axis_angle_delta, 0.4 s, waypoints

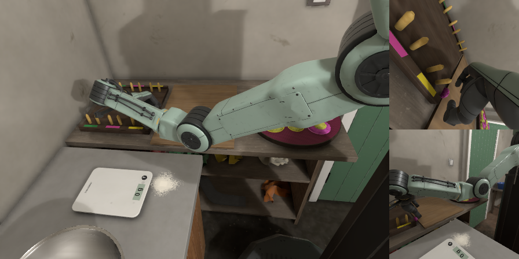R 644 -294 45, -49 -7 -87, 13 -99 0, 26, tips 22 25 129, 22 87 130, 8 53 89, -13 48 80. Base. Camera 251 389 642, 24 -72 -66, -97 -25 -8

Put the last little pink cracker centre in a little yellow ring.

position: 0.0 0.1 -3.2; rotation: 0.20 0.07 0.98 0.8; gripper: 2.6; thumb: 0.0 0.0 0.0; index: 0.0 0.0 0.0; middle: 0.0 0.0 0.0; ring: 0.0 0.0 0.0
base: 0.0 0.0 0.0
